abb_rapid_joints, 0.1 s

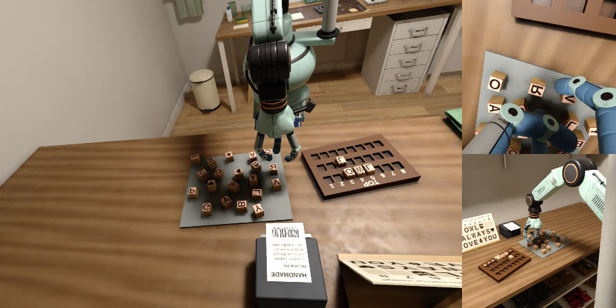R joints -12 45 77 0 53 6, 571 128 904, -3 3 -100, 100 9 -3, 40, tips 0 28 103, 25 14 147, -23 13 147. Torso joints 289. Camera 1024 230 1356, -64 -35 -68, -32 93 -17
MoveAbsJ [-11.6,44.7,76.9,0.5,52.9,5.9], vmax, fine, tool0;
g_MoveTo 39.8;
Set_thumb [0.0,28.4,102.5];
Set_index [25.0,14.3,146.6];
Set_middle [-23.0,13.5,146.6];
Set_torso [289.4];

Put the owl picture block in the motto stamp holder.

MoveAbsJ [-8.5,43.8,78.6,-0.1,51.6,25.0], vmax, fine, tool0;
g_MoveTo 39.9;
Set_thumb [0.0,28.3,101.8];
Set_index [25.3,14.6,146.5];
Set_middle [-23.7,13.0,146.0];
